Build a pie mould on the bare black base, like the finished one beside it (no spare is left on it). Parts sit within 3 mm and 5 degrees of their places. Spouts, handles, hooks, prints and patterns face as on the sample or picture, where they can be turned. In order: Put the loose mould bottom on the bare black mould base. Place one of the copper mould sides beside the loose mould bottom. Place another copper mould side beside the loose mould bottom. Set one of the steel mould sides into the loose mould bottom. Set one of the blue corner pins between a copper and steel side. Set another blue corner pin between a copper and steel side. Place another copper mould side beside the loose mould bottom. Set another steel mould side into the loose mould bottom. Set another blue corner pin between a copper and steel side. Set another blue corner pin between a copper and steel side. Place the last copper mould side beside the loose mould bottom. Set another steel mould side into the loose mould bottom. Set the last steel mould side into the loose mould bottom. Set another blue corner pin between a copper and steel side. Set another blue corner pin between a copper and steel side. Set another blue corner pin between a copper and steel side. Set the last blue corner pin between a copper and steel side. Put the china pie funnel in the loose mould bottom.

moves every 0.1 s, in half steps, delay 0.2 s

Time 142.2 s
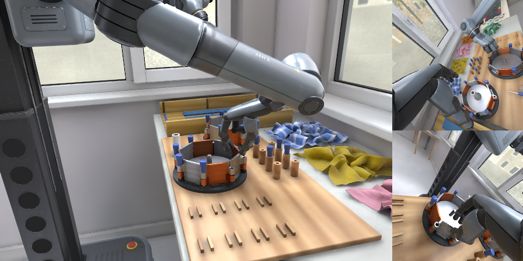C520 R520569404488599505420488559021t517528623i525565625m506565624r487540563e472494368 L512526481501600500420501560096t517513622i529394623m506393625r482393621e448463572

R530488550498532497500m500501500
R530492550498532497500r500500501
R530494550498534497500
R530496550496534495500
R531498552496534495500
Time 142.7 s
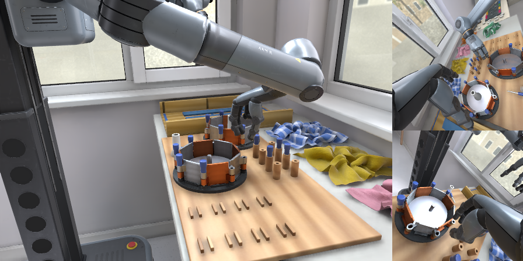C520 R529565417492600504442492581022t517527624i525566625m506566624r487540566e473495370 L512526481501600500420501560096t517513622i529394623m506393625r482393621e448463572

R532500549499534496500
R530504550499534496500
R528512547499532496500
R521524534499522496500
R513536520500514497500
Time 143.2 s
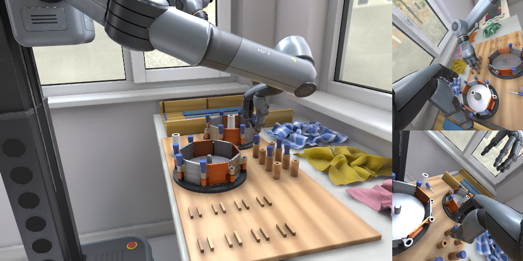C520 R537566431497600503470496595022t517527624i525566625m506566624r487540567e474497374 L512526481501600500420501560096t517513622i529394623m506393625r482393621e448463572

R506538508
R501534502
R500520500
hold
hold
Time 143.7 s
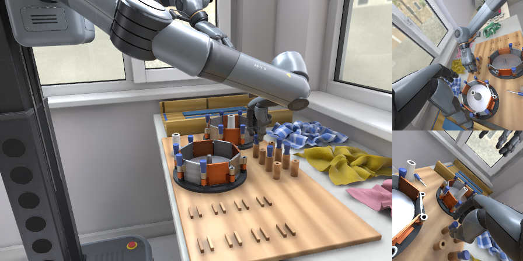C520 R539575434498600504476496597022t517527624i525566625m506566624r487540567e475501378 L512526481501600500420501560096t517513622i529394623m506393625r482393621e448463572

hold
R499500498t500506500i500495500m500496501
hold
Rt500506500i500495500m500495500
Rt500506500i499494500m500494500
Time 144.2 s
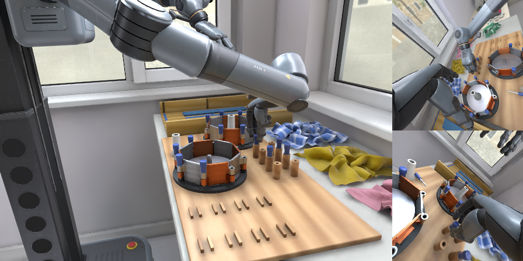C520 R539575434499600503476496597015t517531624i525562625m506563625r487540567e475501378 L512526481501600500420501560096t517513622i529394623m506393625r482393621e448463572

Rt500501500m500494500
Ri500500499m500495500
Rt501504499i500497499m500499499
Rt502520494i499491497m500494497r500500499
Rt503530488i499484495m500489494r500500497
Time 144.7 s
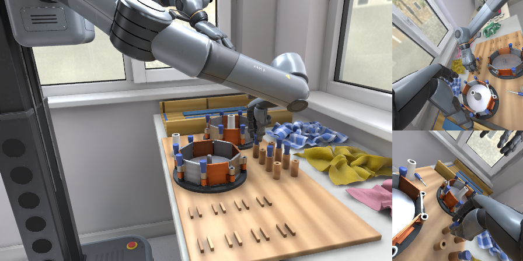C520 R539575434499600503476496597010t517532624i525560625m506557625r487540567e475501378 L512526481501600500420501560096t517513622i529394623m506393625r482393621e448463572

Rt504530487i499483494m500487493
R500492500r500500497
R500478500r500500497
R500456500i499483493r500500497
R498436501r500500497
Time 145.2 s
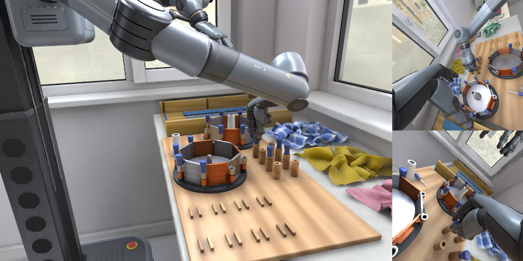C520 R539572434499600503476496597005t516536623i525559625m506557624r487540562e475500377 L512526481501600500420501560096t517513622i529394623m506393625r482393621e448463572

R495422494
R487418480r500501497
R475436456t505531485i498481492m500485492e473476450
R461464432503500500500t506534483i498479491m500484491r500501498e456482441
R454488415504500502500t506537480i498477490m500482490r500501498
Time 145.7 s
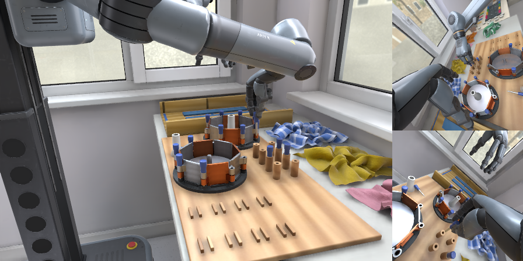C520 R537554429499600503476497597005t516536623i525559625m506557624r487541558e471492366 L512526481501600500420501560096t517513622i529394623m506393625r482393621e448463572

R450496410
R450500413r500501499
R450502413501500502500
R452510416504500502500
R457522422
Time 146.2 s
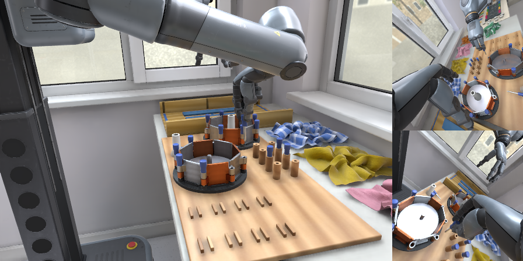C520 R523552406499600505476494597005t516537623i525559625m506557624r486542556e456486351 L512526481501600500420501560096t517513622i529394623m506393625r482393621e448463572

R468534441t506534483i498478490m500483491
R486538471t505527488i498481492m500486493
R495532494t505526489i499482493
Rm500487493
R501502502
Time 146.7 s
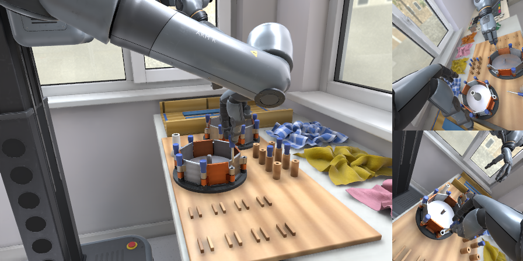C520 R516561393498600507476492597005t516536623i525559625m506557624r486543556e449485347 L512526481501600500420501560096t517513622i529394623m506393625r482393621e448463572

hold
hold
R500502500
R500504500
R500508500501500502500
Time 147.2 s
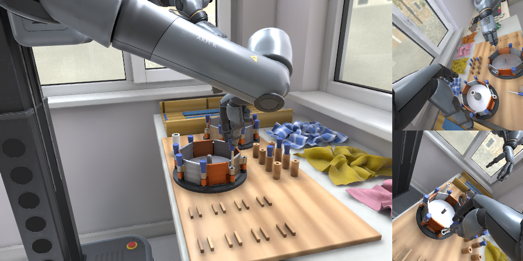C520 R516561393498600507476493597005t516536624i525559625m506557624r486543556e449485347 L512526481501600500420501560096t517513622i529394623m506393625r482393621e448463572

R499510498
R500510500
R499510498
R498512501
R498512501
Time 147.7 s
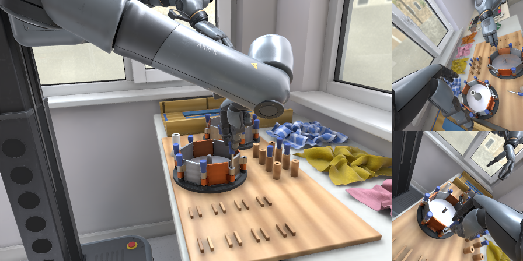C520 R516563393497600508476492597005t516536624i525559625m506557624r486543556e449487348 L512526481501600500420501560096t517513622i529394623m506393625r482393621e448463572

R500510500
R500510500
R500510500
R500510500
R500510500
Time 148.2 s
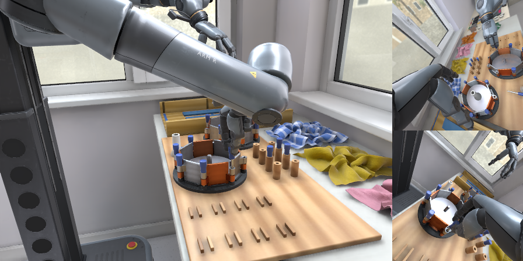C520 R516567393497600508476492597005t516536624i525559625m506557624r486543556e450489349 L512526481501600500420501560096t517513622i529394623m506393625r482393621e448463572

R500512500
R500512500
R500510500
R500510500
R500510500
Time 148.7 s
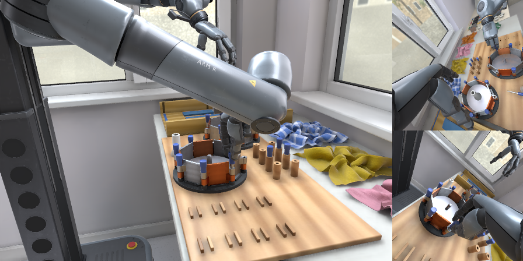C520 R516570393497600508476492597005t516536624i525559625m506557624r486543556e450491350 L512526481501600500420501560096t517513622i529394623m506393625r482393621e448463572

R498510501
R498512501
hold
R500502500
Rt505528488i498481492
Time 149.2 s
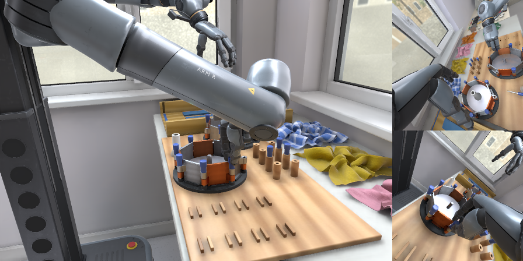C520 R516572393497600508476492597005t516536624i525559625m506557624r486543556e450492350 L512526481501600500420501560096t517513622i529394623m506393625r482393621e448463572

hold
hold
Rt502513495i499492497m500494497
R500500500t500499500i500501500m500501500
Rt500499500
